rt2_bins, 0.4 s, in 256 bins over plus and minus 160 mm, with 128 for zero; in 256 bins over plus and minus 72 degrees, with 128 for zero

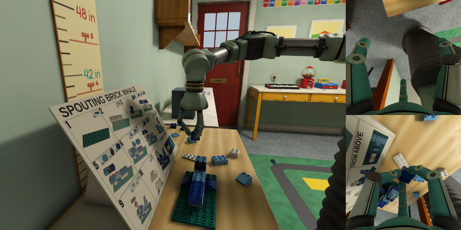R 596 -262 98, 0 -1 -100, -99 14 0, 23, tips 0 -13 144, 20 8 146, -22 10 146. L 345 112 325, 0 0 -100, 10 -100 0, 142, tips 0 82 147, 71 -41 147, -71 -41 147. Base. Camera 676 350 334, -1 -96 -27, -100 1 0

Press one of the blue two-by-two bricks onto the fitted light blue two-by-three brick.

0 130 187 135 129 129 187 240 128 128 128 128 128 128 128 128 128 128 128 128 128 128 128 0 128 128 128 128 128 128 128 128 128 128 128 128
